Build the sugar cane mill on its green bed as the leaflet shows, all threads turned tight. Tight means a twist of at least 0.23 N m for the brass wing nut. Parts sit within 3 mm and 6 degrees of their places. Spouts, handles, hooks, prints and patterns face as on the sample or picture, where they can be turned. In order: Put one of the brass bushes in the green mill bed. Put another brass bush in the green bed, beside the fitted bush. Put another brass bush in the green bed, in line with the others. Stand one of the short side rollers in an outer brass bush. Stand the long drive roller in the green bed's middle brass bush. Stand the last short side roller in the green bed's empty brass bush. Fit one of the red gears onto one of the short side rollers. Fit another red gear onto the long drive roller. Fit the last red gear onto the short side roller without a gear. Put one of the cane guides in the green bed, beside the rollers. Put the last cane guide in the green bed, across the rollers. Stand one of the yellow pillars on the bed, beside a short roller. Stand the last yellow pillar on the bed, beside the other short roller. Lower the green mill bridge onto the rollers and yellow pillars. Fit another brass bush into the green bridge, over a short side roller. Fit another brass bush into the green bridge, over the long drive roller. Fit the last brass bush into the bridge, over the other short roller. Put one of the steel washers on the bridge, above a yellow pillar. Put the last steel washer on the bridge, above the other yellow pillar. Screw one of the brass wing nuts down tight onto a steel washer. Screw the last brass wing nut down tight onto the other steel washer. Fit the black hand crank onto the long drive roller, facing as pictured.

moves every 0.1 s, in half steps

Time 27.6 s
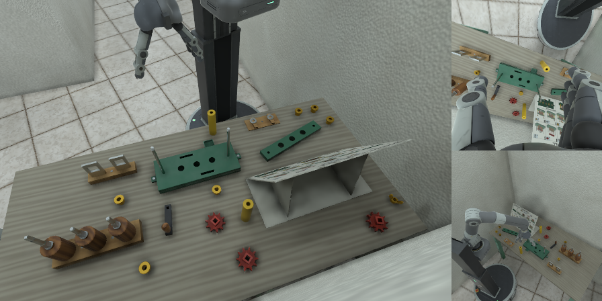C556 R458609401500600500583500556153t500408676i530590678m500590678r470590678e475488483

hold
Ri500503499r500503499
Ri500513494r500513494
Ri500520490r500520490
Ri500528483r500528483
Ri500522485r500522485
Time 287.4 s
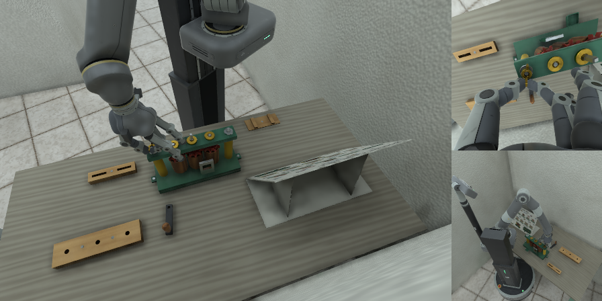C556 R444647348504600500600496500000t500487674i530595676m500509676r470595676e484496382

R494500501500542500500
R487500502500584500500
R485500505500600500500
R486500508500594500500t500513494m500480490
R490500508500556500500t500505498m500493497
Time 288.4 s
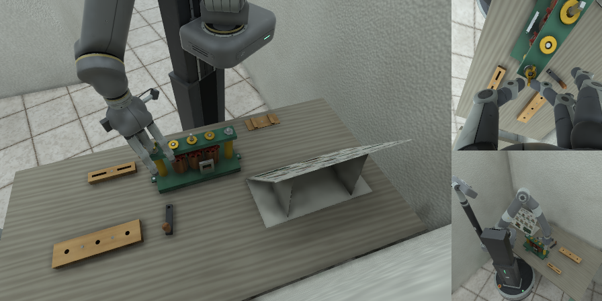C556 R439647351502600497572496431010t500484674i530595676m500517678r470595676e487497381

R494496511t500479501i500517491m500522499r500517491
R494496509t500480501i500517490m500525499r500517490
R481498513i500515490m500516500r500515490
R468500519500502500500i500513490m500504500r500513490
R469500527i500510492m500497501r500510492
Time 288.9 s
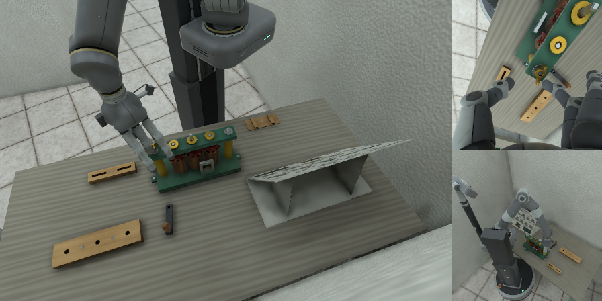C556 R434646355502600497572496430056t500462676i530618662m500541677r470619662e484497382

R482500533t500498500i500506495
R499500538502502500500m500494500
R513500539m500492499
R527502531m500491499r500501499
R537502521500500500500m500490499
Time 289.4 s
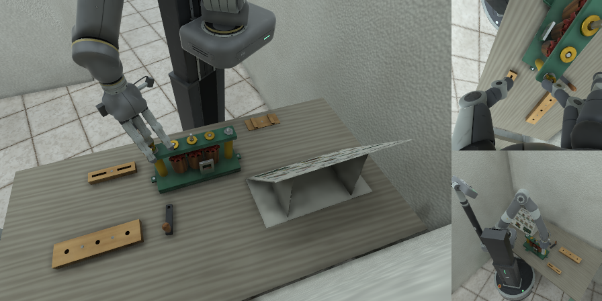C556 R434646363502600497570497429054t500461676i530624657m500538678r470624657e482494386

R542502502500502500500e526494501
R540502483
R530502469m500503501
R515502462m500506501
R495502460500502500500m500508502
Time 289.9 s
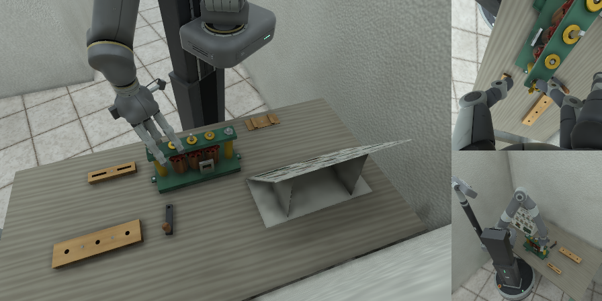C556 R442646360502600497570496428046t500460676i530624657m500529677r470625657e488494385

R480502464m500510502
R468502476500502500500m500511502
R461502491500502500500m500510501
R463500512m500504500
R471500527500502500500
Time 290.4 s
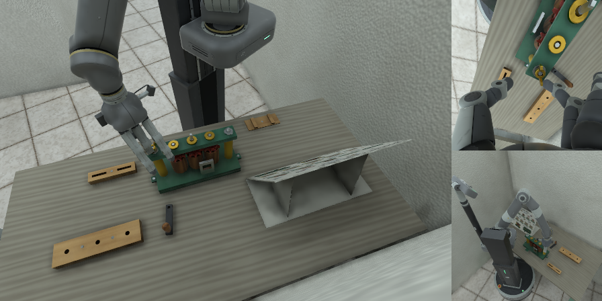C556 R434647355503600498569497427060t500460676i530624657m500544679r470625657e484497381

R483500536m500497500
R499500538500502500500m500493499
R520500538500502500500m500490499
R537500533m500489498
R542500516502500500500m500491499
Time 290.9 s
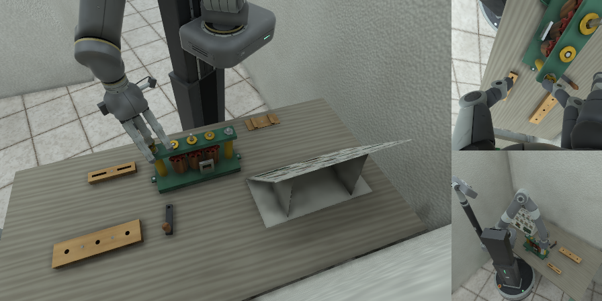C556 R435646364502600497567496426056t500460676i530624657m500539678r470625657e483494386

R543502498m500495499
R536504478500500498500
R526504466500502500500m500503501
R511502461m500506502
R495502460m500508502
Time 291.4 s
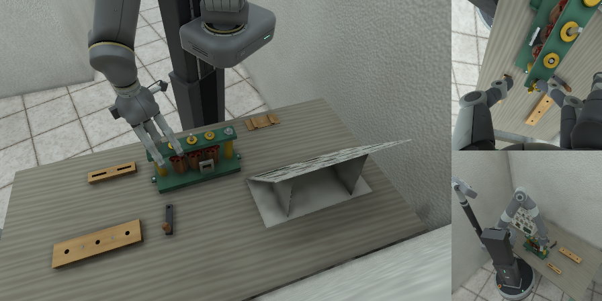C556 R442647360502600497566496425046t500460676i530624657m500530676r470625657e488494385

R477502469500502498500m500509502
R465500480m500510502e492516478
R460500497500502500500m500506501e488512486
R463500512
R474500530500502502500m500499500
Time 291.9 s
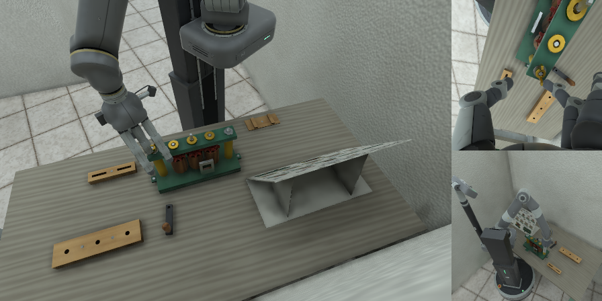C556 R435647355503600498565496424060t500460676i530624657m500543679r470625657e485497381

R487500538m500496499
R503500539500502500500m500493499
R522502536m500491499
R536500525500502500500m500492499
R543500512m500492499
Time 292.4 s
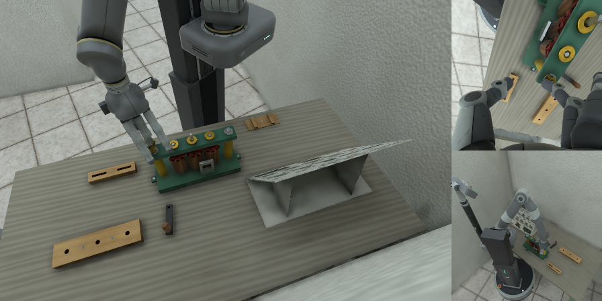C556 R436647364502600497563496422055t500460676i530624657m500539678r470625657e484494385

R542502493m500496499
R536502478
R522502465502500500500m500504501
R507502459502502500500m500506501
R489502461m500507502
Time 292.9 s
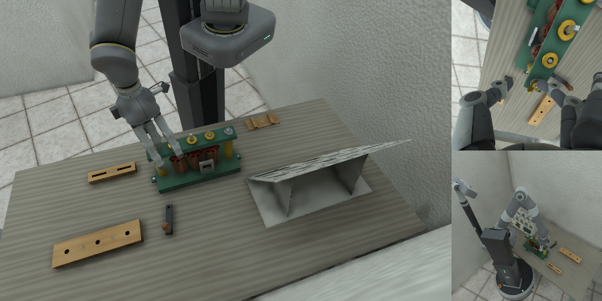C556 R443647359502600498562497422048t500460676i530624657m500532677r470625657e489494384

R473502471500502500500m500508502
R462502485m500508502
R459500501498502500500m500505501
R466500518m500501500
R476500530500502500500m500498499
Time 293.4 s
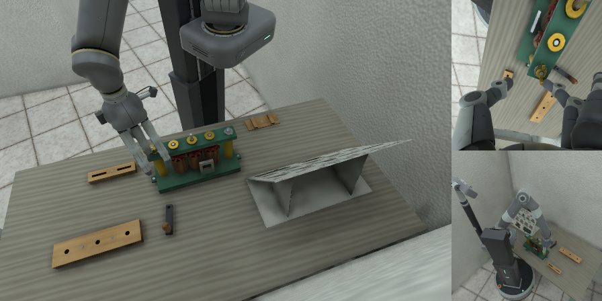C556 R435647355502600497561497421059t500460676i530624657m500543679r470625657e484497381

R491500537500504500500m500495499
R507500540m500493499e500490512
R524500535m500491499
R539500523m500492499
R543502508502500500500m500492499
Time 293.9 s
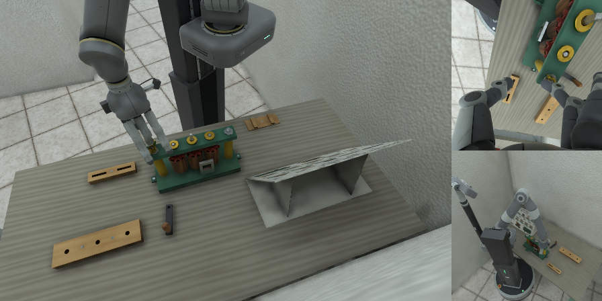C556 R436647365502600497559496419054t500460676i530624657m500538678r470625657e484494385

R542502491
R533502473500500500500m500501500
R521502463500502498500m500504501
R501502460m500507501
R487502461500494500500m500508502
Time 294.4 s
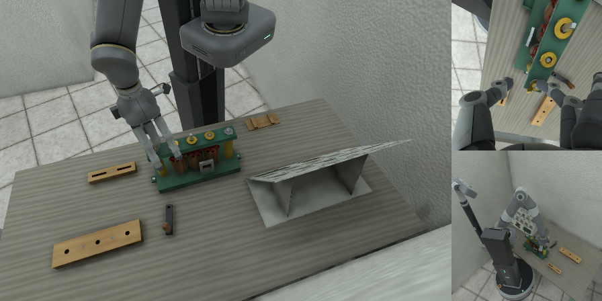C556 R443647358502600497558496418047t500460676i530624657m500531677r470625657e489495383

R485500473500466500500m500509502
R488500486500442500500m500509501
R493500495500456500500m500506500
R498498498500484500500m500501500
R502498498m500498500
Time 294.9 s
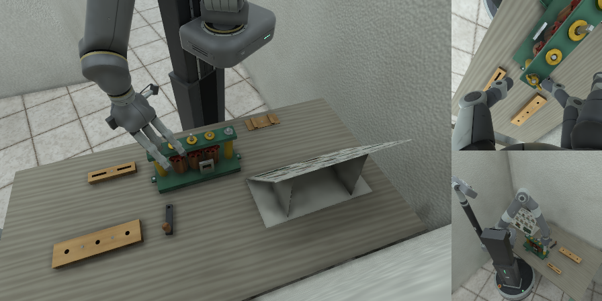C556 R440648355503600498580497440057t500460676i530624657m500541678r470625657e485496382

Rm500497500
hold
hold
R502500500t500504500m500495500
R504500499500498500500t500512500m500488500
R507500495m500488500
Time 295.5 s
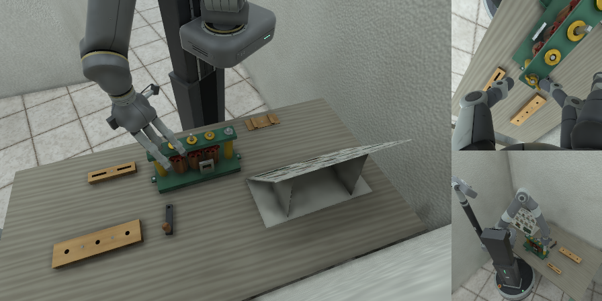C556 R441648354503600498580497440047t500464676i530624657m500534678r470625657e486496382

R509500494500498500500t500508500m500493500
R509500494t500506499i500498502m500491498r500498502
R509498494500498500500t500503500i500501500m500496500r500501500
R507498495t500505499i500499501m500492498r500499501
R505500497500498500500t500512496i500496504m500482494r500495504
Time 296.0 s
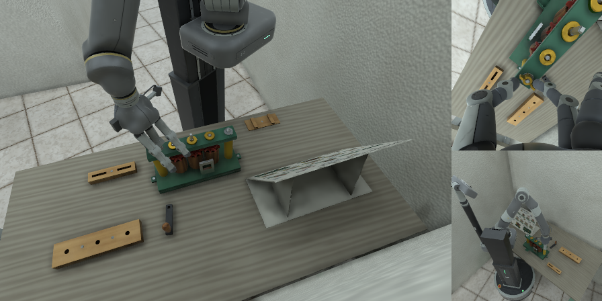C556 R443647353503600498581497442025t500474675i530625657m500522678r470625657e487495382

Rt500502500i500500499m500497500r500499500
R500500498t500498501m500506502r500505496
Rt500495502i500504497m500511503r500507494
Rm500509502r500503497
R500500500500504500500t500499501m500503501r500503497
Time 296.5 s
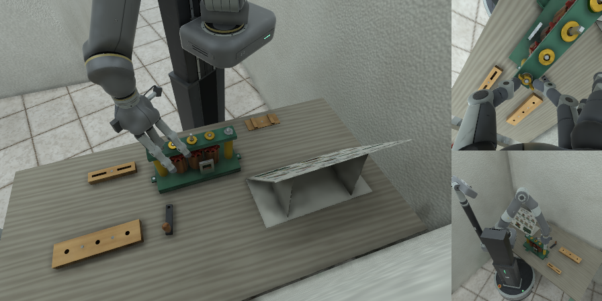C556 R443647352503600499582497442026t500475676i530625656m500524678r470623659e487496382

R500500500500522500500m500499500
R502500502500542500500
R500500502500550500500e522506490
R500500500500550500500
R502500500500552502500
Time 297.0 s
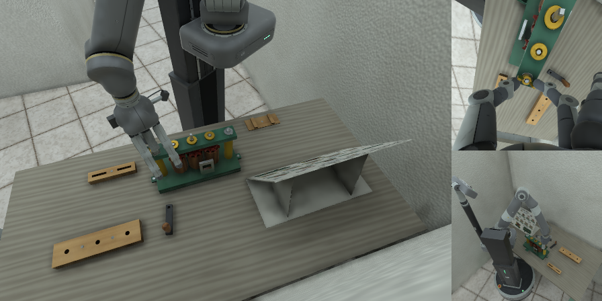C556 R443647352502600498556497417026t500474676i530625657m500524678r470625657e491497380

R502500500500552502500
R500500500500550500500t500501499
R500500500500550500500
R502500500500552500500
R502500500500552500500
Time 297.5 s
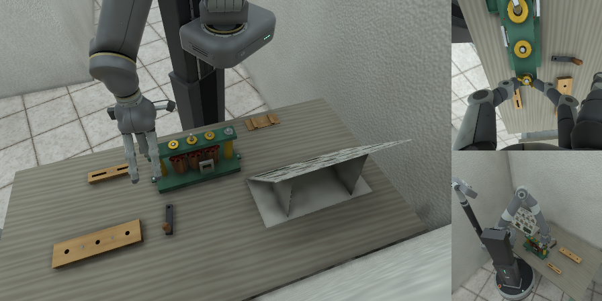C556 R443647352500600497509497400026t500474676i530625657m500523678r470625657e497498377

R500500500500550500500e528512483
R500500500500550500500
R502500500500552500500
R500500500500552500500
R500500500500552500500t500502500m500498500
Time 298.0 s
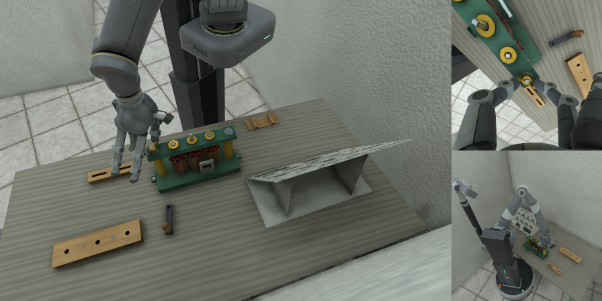C556 R443647353499600497461497408027t500474676i530625657m500524678r470625657e504502373

R500500498500552500500
R500500498500552500500m500498499
R500500500500550500500e531520483
R502500500500530500500t500503499m500497499
R500500498t500504499
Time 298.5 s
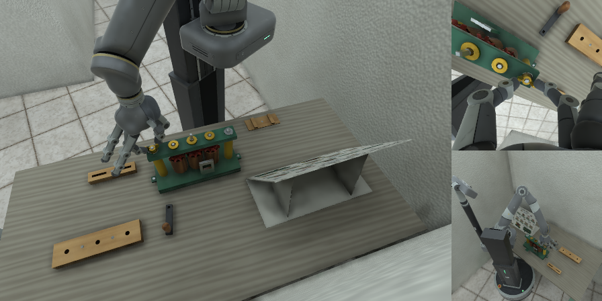C556 R444647353498600498427497432028t500474676i530625657m500525678r470625657e511506369

R500500498500504500500
Rm500496499
Rt500504499
R500500498500498500500t500501499m500499499
R500498500500476500500
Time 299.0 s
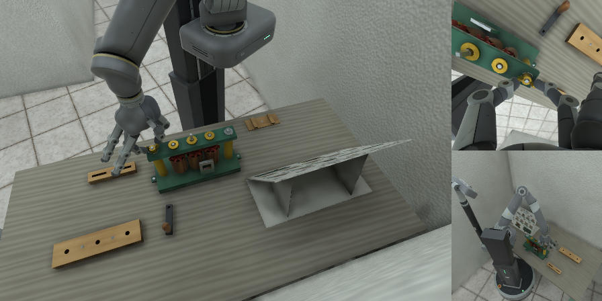C556 R443647353498600498428497431028t500474676i530625657m500524678r470625657e511506369

R500498500498456500500t500500499
R500498500498468500500m500500499
R500498500500490500500t500499499m500502500
Rt500498500
Rm500502501
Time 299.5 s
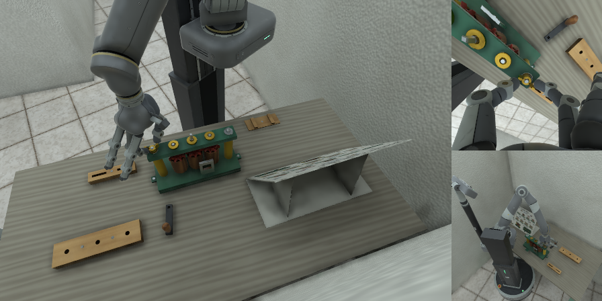C556 R444647352498600497444497417029t500473675i530625657m500525677r470625657e507503372

R498498502
R498484502t500499501
R502470498
R519458497
R536454494t500496500m500504500
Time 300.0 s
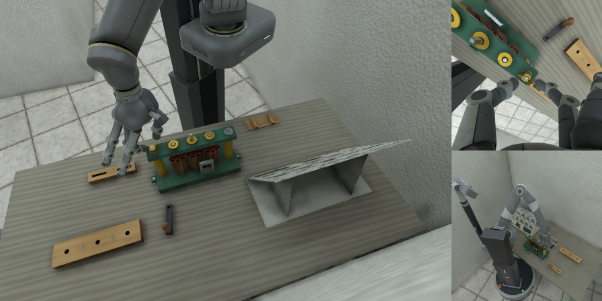C556 R445641352498600497444496417032t500472676i530625657m500526678r470625657e510500376

R557458488t500488500m500512500e557478543
R573466487t500488500e563482544
R563476487
R542486491
R519494497
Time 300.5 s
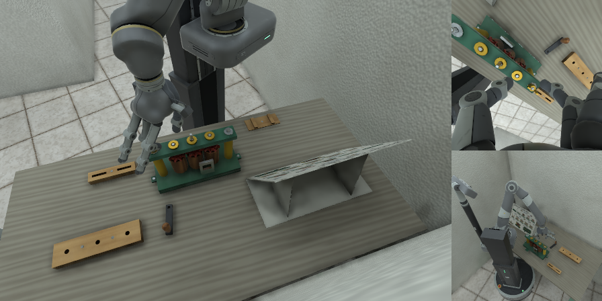C556 R460633349498600497444496417055t500460676i530625657m500538678r470625657e523495387

hold
hold
hold
B496500502
B485500505
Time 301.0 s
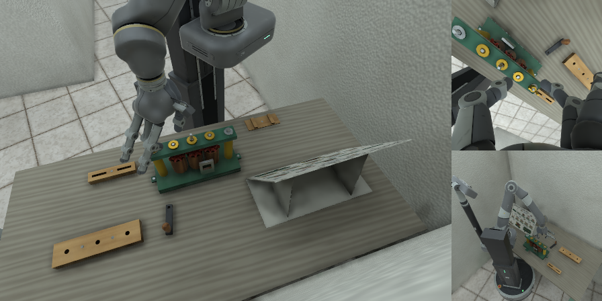C556 R461633349498600497444497417056t500459676i530625657m500538678r470625657e523495388

B470500510
B456499515
B448499518
R500500500 B445499518
B449499517
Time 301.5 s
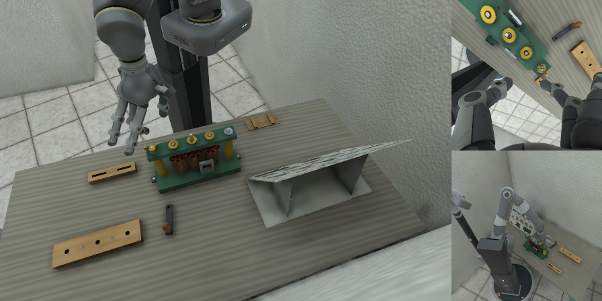C556 R447633365499600497450497414056t500459676i530625657m500538678r470625657e508495405

B457499515
B469500509
B484500504
hold
hold
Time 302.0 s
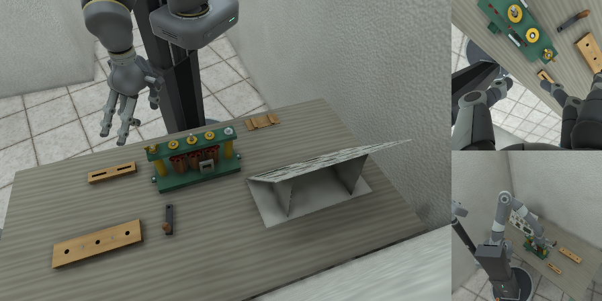C556 R440633371499600497452497413056t500459676i530625657m500538678r470625657e499495415

hold
hold
hold
hold
hold
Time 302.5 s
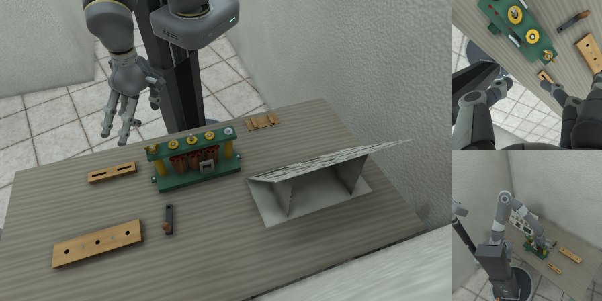C556 R441633371499600497452497412056t500459676i530625657m500538678r470625657e499495415

hold
R514500502500496500500t500506500m500494500
R533500501500490500500t500512500m500488500
R558500501500482500500t500512500m500488500
R578500503500474500500t500512500m500488500
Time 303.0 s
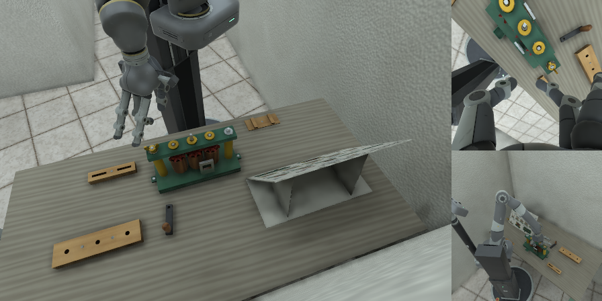C556 R448633371499600497459497409038t500468676i530625657m500529678r470625657e501493419

R594500505501466502500t500505499i500498501m500492498r500499501
R605500504501460502500t500503500i500499500m500497500r500501500
R609500505500456500500t500505499i500500501m500493498r500499501
R607500504500452500500t500512496i500497503m500484494r500495505e518490547
R605498504500448500500t500502499i500501500m500497499r500499500e517494542
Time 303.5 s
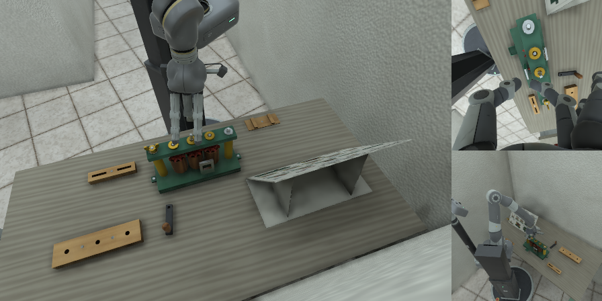C556 R476633372498600497497497400016t500477675i530623658m500516676r470622659e508490433

R607500504502446501500t500499501m500505502r500502498
R609500505500442500500i500502498
R607500503500440500500
R605500504500438500500
R605500504500438500500i500504496
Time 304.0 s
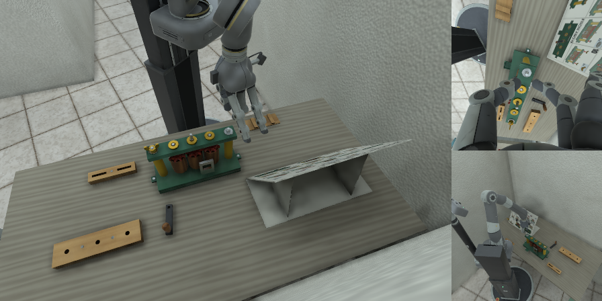C556 R508633374499600496556497418021t500476676i530621661m500521678r470625657e511489441

R600498505500438500500i500505496
R598498504498438499500
R598500504498438499500i500503497e519508507
R596500504498438499500e524510504
R595500503498438499500e519510499
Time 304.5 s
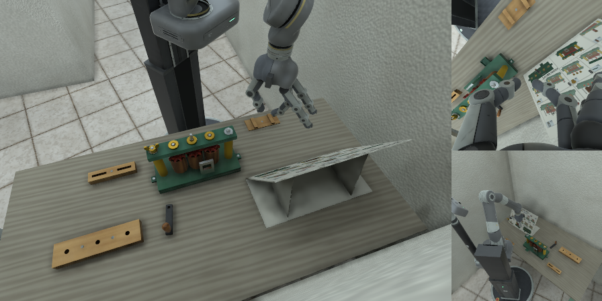C556 R536633375500600494593498465022t500476676i530625657m500521678r470625657e517491443

R593500503498438499500
R593500503498438499500
R593500503498438499500
R593500503498438499500
R595500503499438498500
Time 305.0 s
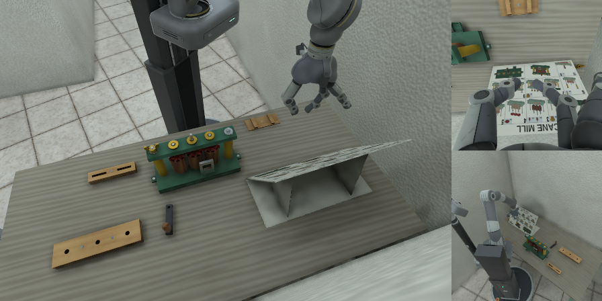C556 R559633376503600494598498518022t500476676i530625657m500521678r470625657e522495441

R595498503499438498500
R595500503499438498500
R596500504499438498500e528526483
R598500504499436498500e530530481
R601504503499438498500e532532476
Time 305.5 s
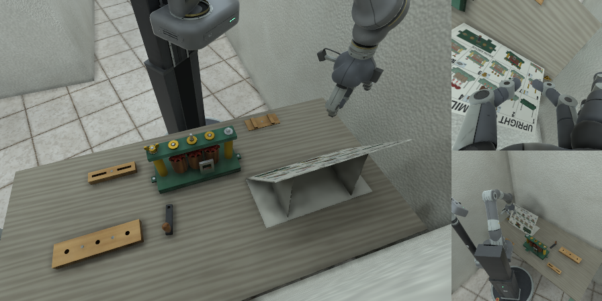C556 R589633377507600496565498576022t500476676i530625657m500521678r470625657e529502436

R601508501499438498500e533538472
R603514501499438496500e536546468
R603522503499440496500
R601532503499442496500
R597546502499444496500
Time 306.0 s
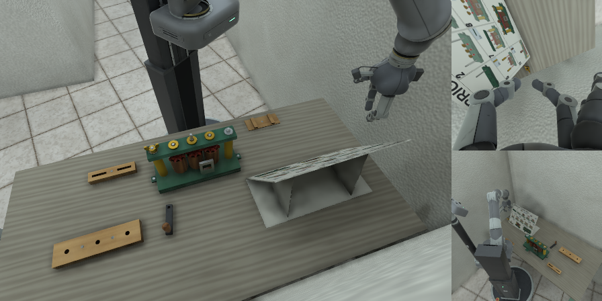C556 R617639378510600501513498599022t500476676i530625657m500521678r470625657e541517427

R587560501499448496500
R576574502499452496500
R560586502499454496500
R546594500499458496500
R529594500501466498500
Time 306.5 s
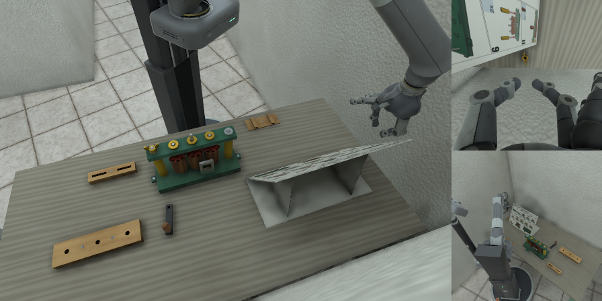C556 R635661378510599506469498595022t500476676i530625657m500521678r470625657e552543418

R515586500501472498500
R506564500499482498500
R500540500499490498500
R500518500
hold
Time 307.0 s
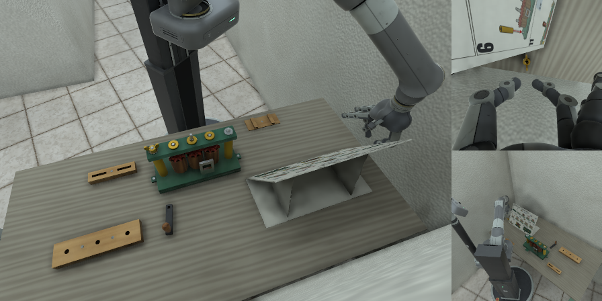C556 R636674378510599507457498590022t500476676i530625657m500521678r470625657e554556414

hold
hold
hold
R500490500500508500500e502490509
R500478500500520500500e502478515
R499462502500536500500
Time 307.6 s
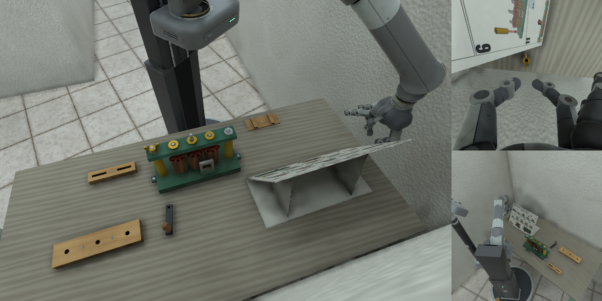C556 R636671378511599506467498595022t500476676i530625657m500521678r470625657e554554416

R496454499500550500500
R496452499500558500500
R498454499500562500500
R498458501500564500500
R494460498499564502500
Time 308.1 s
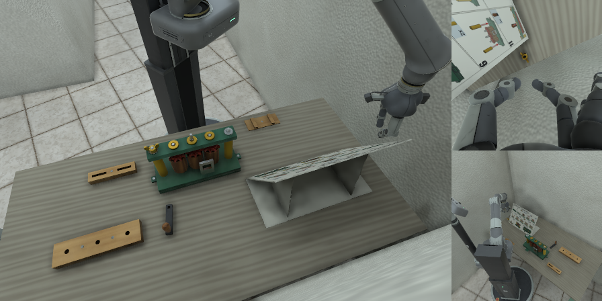C556 R635658378513599499525498597022t500476676i530625657m500521678r470625657e554541423

R493462496499564502500
R489466495500564500500e506476539
R483480493500562500500e506484537
R482494491500560500500
R484512491499562502500
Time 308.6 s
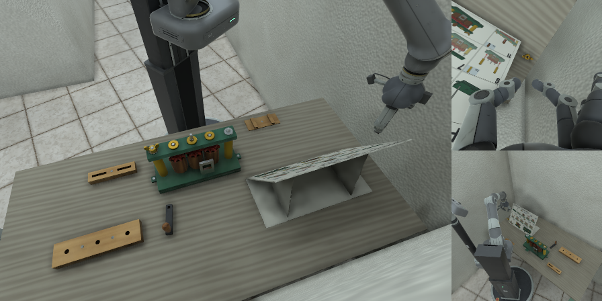C556 R632653376510599492576498565022t500476676i530625657m500521678r470625657e555536433

R489526495499564502500
R492534498500564500500
R494536498500562500500
R497534497500562500500
R499534498500564500500
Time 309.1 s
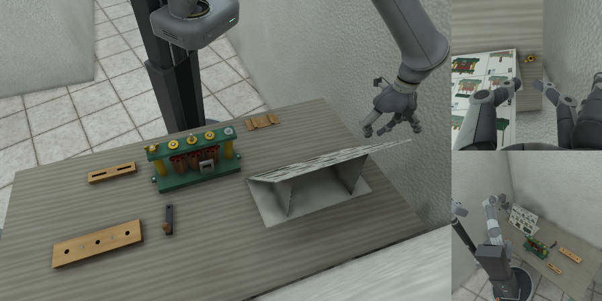C556 R630662375503599489600498509022t500476676i530625657m500521678r470625657e561545438

R498536499500564500500e522552518
R498536499498562499500
R500538500498562499500
R501538498500564500500
R499542498500564500500
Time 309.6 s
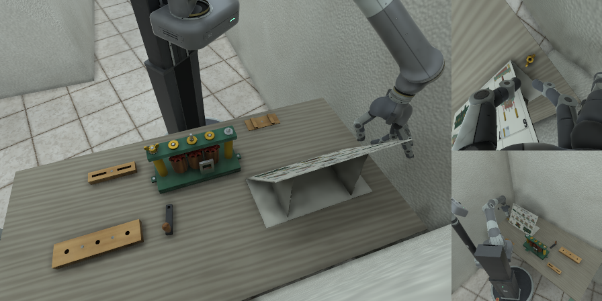C556 R629672375495599489586498450022t500476676i530625656m500521678r470625657e565559441

R499546498500562500500
R500548500500560500500
R501548498501554498500
R501542498501538498500
R498530499500520500500
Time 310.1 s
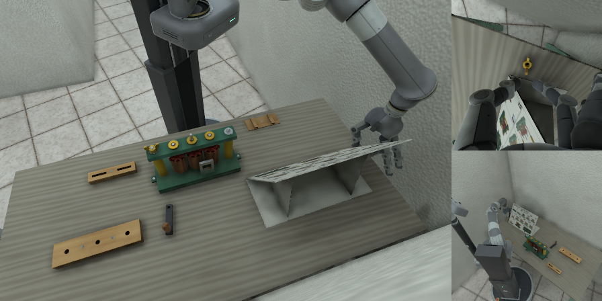C556 R629685375490599492554499416022t500476676i530625657m500521678r470625657e565575437

R499514502500508500500
R500504500
hold
hold
hold
R502506501498502499500
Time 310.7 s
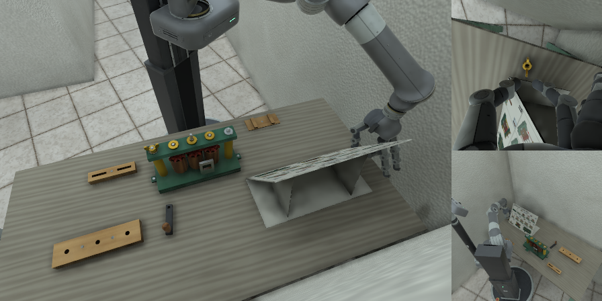C556 R629686375490599492552499415022t500476676i530625657m500521678r470625657e565577436

R504516499t500504500m500497500
R502526499t500503499i500499501m500496499r500499501
R501530498501500498500t500509497i500494505m500487495r500495504
R502526501t500502499i500500501m500498499r500500499
R502520501t500507498i500495504m500491497r500496503
